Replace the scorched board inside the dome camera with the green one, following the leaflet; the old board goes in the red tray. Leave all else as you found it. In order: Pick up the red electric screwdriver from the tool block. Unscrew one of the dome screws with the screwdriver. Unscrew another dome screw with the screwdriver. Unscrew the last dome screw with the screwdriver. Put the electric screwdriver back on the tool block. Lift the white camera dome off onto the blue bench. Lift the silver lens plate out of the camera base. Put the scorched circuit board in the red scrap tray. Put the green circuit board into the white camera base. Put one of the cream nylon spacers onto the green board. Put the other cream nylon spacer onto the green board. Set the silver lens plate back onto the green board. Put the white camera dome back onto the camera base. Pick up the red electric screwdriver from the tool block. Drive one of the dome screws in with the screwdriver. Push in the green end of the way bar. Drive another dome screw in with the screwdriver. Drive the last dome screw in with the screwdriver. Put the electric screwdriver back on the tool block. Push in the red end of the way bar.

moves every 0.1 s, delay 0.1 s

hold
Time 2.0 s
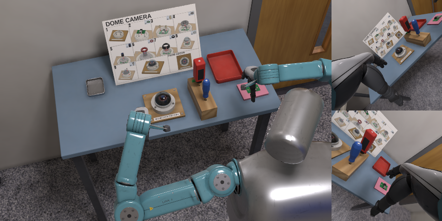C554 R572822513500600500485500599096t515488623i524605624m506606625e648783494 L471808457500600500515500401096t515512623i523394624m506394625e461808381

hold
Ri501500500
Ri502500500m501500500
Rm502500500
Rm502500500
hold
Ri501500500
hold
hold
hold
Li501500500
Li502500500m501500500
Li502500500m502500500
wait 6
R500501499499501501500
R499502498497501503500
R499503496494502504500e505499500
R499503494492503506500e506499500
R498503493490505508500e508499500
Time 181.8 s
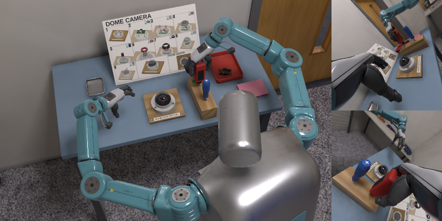C554 R524829544502600499405501469057t516511625i523582625m507582625e605798522 L447833503522593531445538425091t515506624i523401625m506400625e433816405

R501496500t499495500i500506500m500506500
R501490500t499489500i501511500m500512500
R500481500t500489500i500511500m500511500
R499473499i500506500
R499462500
R500455498
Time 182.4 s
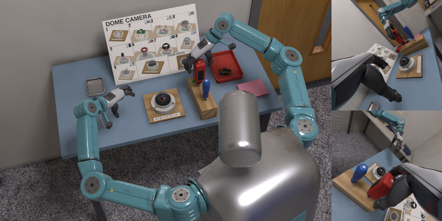C554 R524822544502600499405501469079t515500625i524594625m507593625e604795521 L447833503522593531445538425091t515506624i523401625m506400625e433816405

R503454489e497475495
R506458478
R509470469
R510484465
R509497469
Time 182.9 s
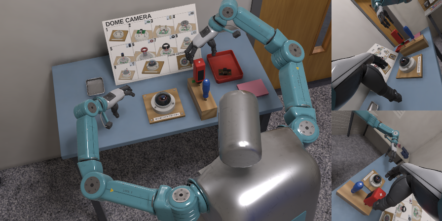C554 R526801535501600500405501469080t515499625i524594625m507594625e604784519 L447833503522593531445538425091t515506624i523401625m506400625e433816405

R507503475
R504506485
R501506493
R500505498
hold
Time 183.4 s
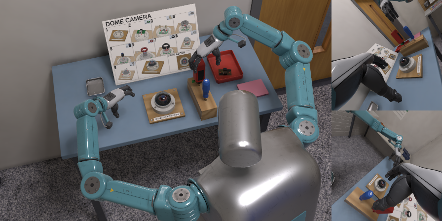C554 R529801524501600500405501469080t515499625i524594625m507594625e611786520 L447833503522593531445538425091t515506624i523401625m506400625e433816405

hold
hold
hold
hold
hold
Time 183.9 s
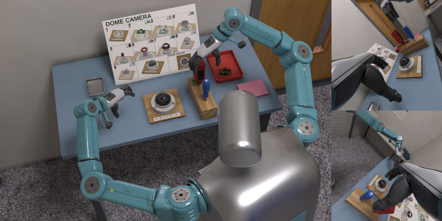C554 R529802524502600499405501469080t515499625i524594625m507594625e611786520 L447833503522593531445538425091t515506624i523401625m506400625e433816405

hold
hold
hold
hold
hold
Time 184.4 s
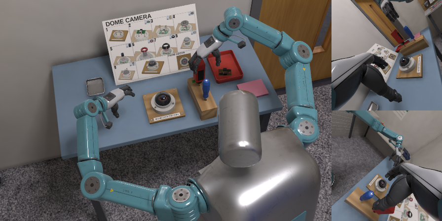C554 R529802524502600499405501469080t515499625i524594625m507594625e611786520 L447833503522593531445538425091t515506624i523401625m506400625e433816405

done
